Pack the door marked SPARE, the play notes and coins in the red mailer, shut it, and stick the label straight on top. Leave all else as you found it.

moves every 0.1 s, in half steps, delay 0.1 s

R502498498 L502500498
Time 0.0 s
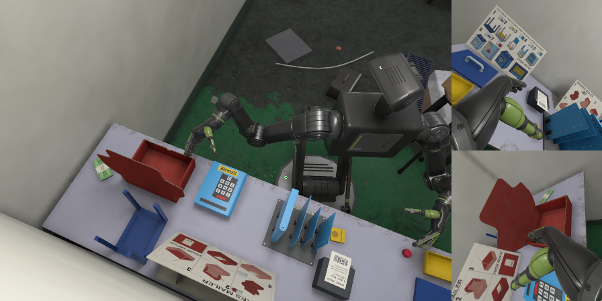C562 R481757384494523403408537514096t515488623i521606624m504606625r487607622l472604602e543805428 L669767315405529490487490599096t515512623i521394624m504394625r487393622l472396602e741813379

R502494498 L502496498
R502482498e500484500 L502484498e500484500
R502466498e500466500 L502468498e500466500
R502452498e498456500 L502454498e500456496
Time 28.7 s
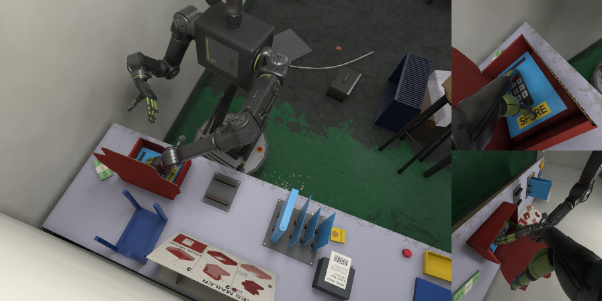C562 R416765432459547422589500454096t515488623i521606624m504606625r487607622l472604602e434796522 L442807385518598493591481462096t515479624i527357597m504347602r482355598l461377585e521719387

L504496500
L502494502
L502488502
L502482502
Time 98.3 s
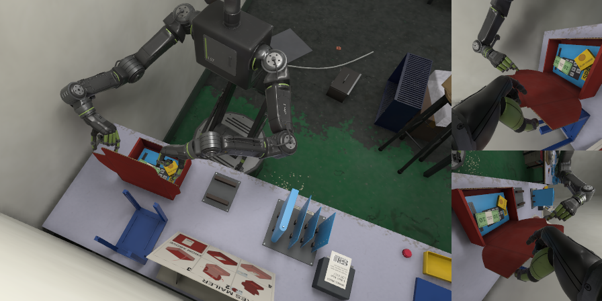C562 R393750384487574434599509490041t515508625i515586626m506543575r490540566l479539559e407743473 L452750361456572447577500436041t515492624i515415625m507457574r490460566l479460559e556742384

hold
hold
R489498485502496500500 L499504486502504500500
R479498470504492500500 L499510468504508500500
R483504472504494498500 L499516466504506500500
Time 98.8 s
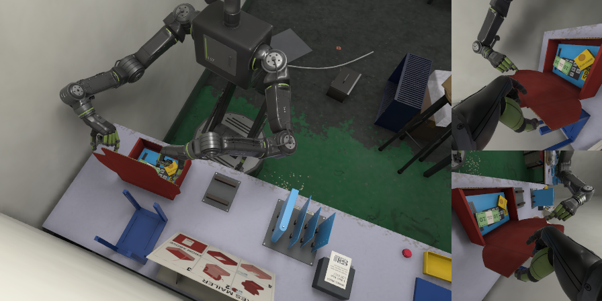C562 R392750382488574434599509491041t515508625i515586626m506543575r490540566l479539559e407740471 L452750360455573448576500435041t515492624i515415625m507457574r490460566l479460559e556743384

R488510479504496498500 L498518474502504498500
R495518489502500500500 L497522486
R508526501500506502500 L496528500500496500500
R511532507498516502500 L495530510500486500500
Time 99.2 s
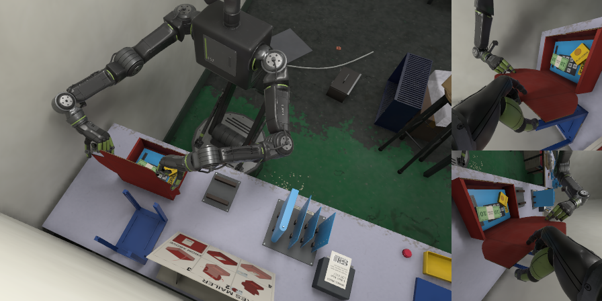C562 R389752376491576436600508495041t515508625i515586626m506543575r490540566l479539559e411723465 L451755353454574451574501432041t515492624i515415625m507457574r490460566l479460559e553744385

R515520509496524502500 L495520514498476500500
R517512510496530502500 L494512518498470498500t501500500l500501501
R521510510494534499500t503502500 L492512519498466498500
R525512508492534497500t505503500l500500501 L490516525496464500500t504498501
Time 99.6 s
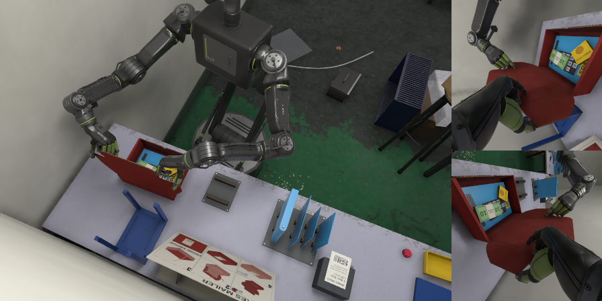C562 R391756377479574437597509479044t511505624i515586626m506543575r490540566l479539559e409744471 L450760355463574444583500445043t511494624i515415625m507457574r490460566l479461559e555746385

R531512511489532493500t505504500i500498500m500500499 L487518533494464501500t506496501
R539514514483530492500t505512501i500493500m500500497r500500498l500500498 L480520540490468503500t509493501
R551516511478522500500t505518501i500488499r500500497 L469524547481476506500t508493501i500503500
R558516507477514506500t504507501i499504500m500500501r500500501l500500501 L459526550477484508500t507487502i501509500m500500498r500500498l500499498
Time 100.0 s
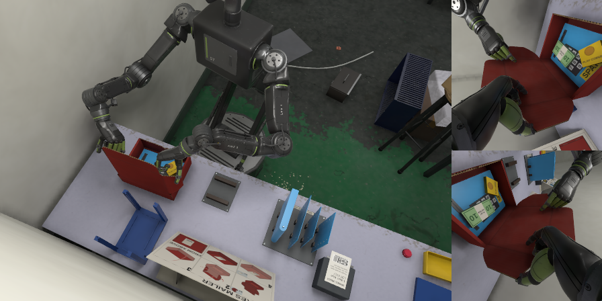C562 R397757381465569437589504455046t511501623i516582626m506543573r490540566l479539559e410761479 L449761361478569431595499468049t509500623i515415625m507457574r490460566l479461560e552749386

R556520499479508506500t505506501r500500502l500500502 L458528542479490506500t506482501i501514499m500500497r500500497l501500497
R543516496483504506500l500500501 L468514525483494506500t504494501i500495500m500500501r500500501l501500500
R522508496t505504501 L485506515r500500502l500500502e486508505
R510500501t504504500 Lt504499500l500500502
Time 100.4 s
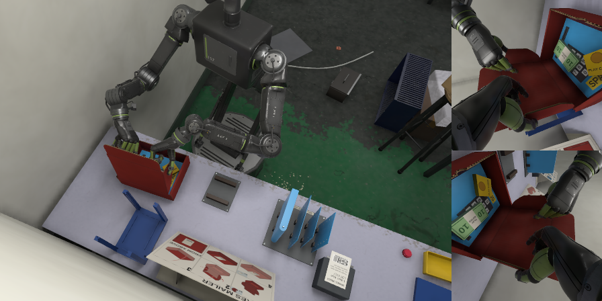C562 R407760381457557430585501448043t514506624i515585626m506543574r490540566l478539560e416773485 L442764369481557420597499477036t513492624i516424625m507457572r490460564l479461558e545755389

Rt504505500
hold
Rt502506500 Lt503495500
Rt501504500 Lt503496500i500502500
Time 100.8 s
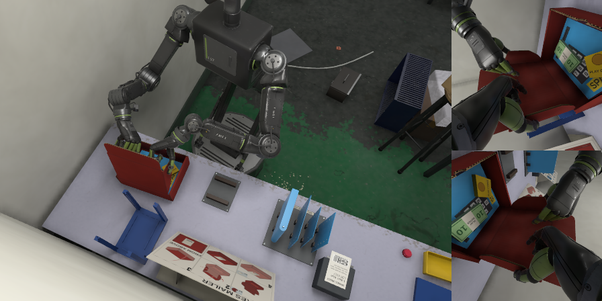C562 R407760381457556430585501448043t516506624i515586626m506543574r490540566l478539560e417774486 L441764369481556419597499477044t515495624i515414625m507457574r490460566l479461560e545755389

Rt499501500i500497500 L500496502t501498500i500506500
R502498500t499500500 Lt500498500
Ri500497500 Lt500498500i500505500
R502496500t500501500i500496500 Lt501498500i500505500
Ri500496499 Lt501498500i500505500
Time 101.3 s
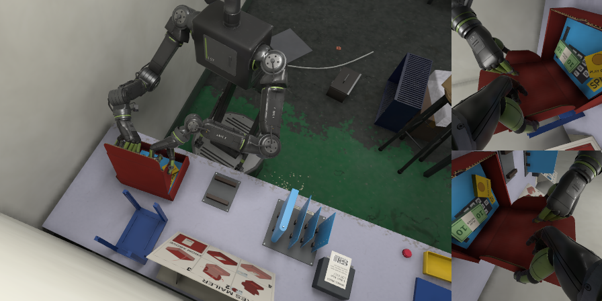C562 R408760381457556430585501448044t515504624i515583626m506543574r490540566l478539560e417774486 L441764369481556420597500476042t514495624i515420625m507457574r490460566l479461560e545755389

Ri500495499 Li500505500
Ri500495500 Li500505500
R502498502i500495500 Li500504500
Ri500496500 Li500504500
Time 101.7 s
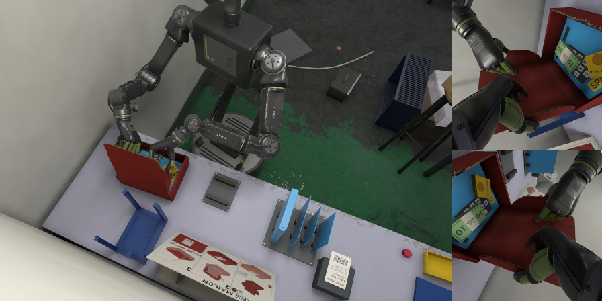C562 R408760381457556430586501448041t515503624i515577625m506543574r490540566l478539560e417774486 L441764369481556420597500476039t514496624i515427625m507457574r490460566l479461560e545755389

Ri500496500 Li500504500
Ri500496500 Li500504500
Ri500496500 Li500504500
R502498502500502500500i500496500 Li500504500
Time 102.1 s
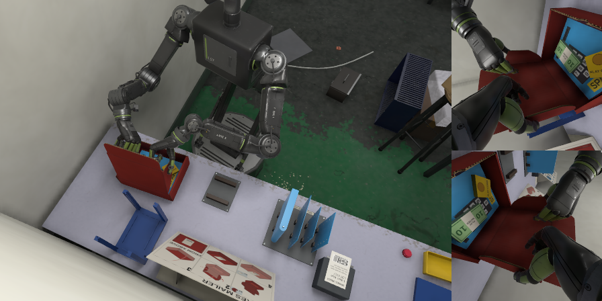C562 R408760381457556429586501448039t515503624i515572625m506543574r490540566l478539560e417774486 L441764369481556420597500476037t515496624i515432625m507457574r490460566l479461560e545755389

Ri500496500 Li500504500
Ri500496500 Li500505500
Ri500496500 L500498502i500505500
Ri500496500 Li500505500
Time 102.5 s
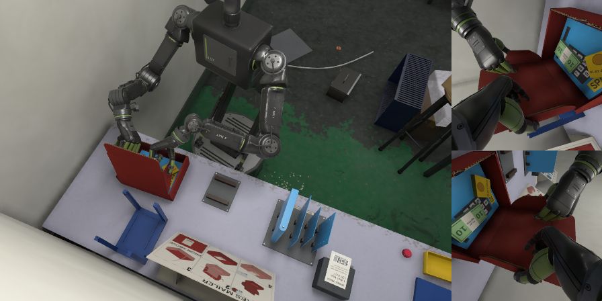C562 R408760381456556430585500447037t515503624i515567625m506543574r490540566l478539560e417774486 L441764369481556420597500476034t515496624i516437625m507457574r490460566l479461560e545755389

Ri500496500 Li500505500
Ri500496500 Li500505500
Ri500495500 Li501505500
Ri500495500 Li501506500
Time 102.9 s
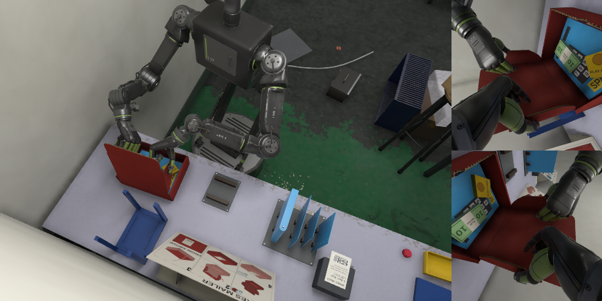C562 R408760381456556430585501448034t515503624i515562625m506543574r490540566l478539560e417774486 L441764369481556420597500476031t515496624i516443626m507457574r490460566l479461560e545755389

Ri501495500 Lt500495501i500503500
R507504513496502502500i501495500 L505506514494500501500t501489500i501506497m500500499r500500499l500500499
R515514530492508503500i501495500 L511516531487500505500t501482499i502511494m500500497r500500497l500500497
R522524544489512507500i500495500 L518526546481500506500t502475498i503515492l501500497
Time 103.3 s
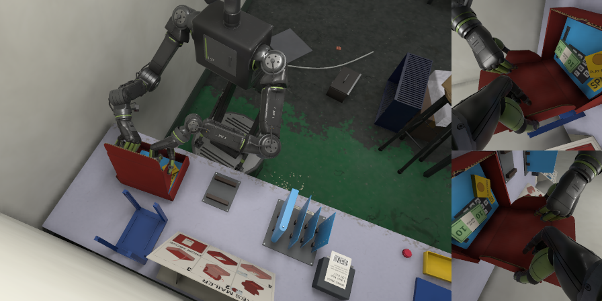C562 R408761382456555429585500447031t515503624i516556626m506543574r490540566l478539560e417775487 L441765370480555419597500476027t514494624i517450625m507457574r490460566l479461560e545756389

R525528551487514507500t501506500i500498499 L521532554479500508500i502510495m500500497r500500497l501499497
R525534551485516507500t501514500i501493496m500500498r500500498l501500499 L519540554479500508500t503480497i501509497m500500497r500500497l501499497
R524540546485516509500t502521499i503487493m500500497r500500497l501500497 L517546552477500508500t503484497i501506499m500500497r500500497
R522544542485514509500t502524498i503486492m500500497r500500497 L516550548477500508500t503485497i501508497m500500497r500500497l500500498
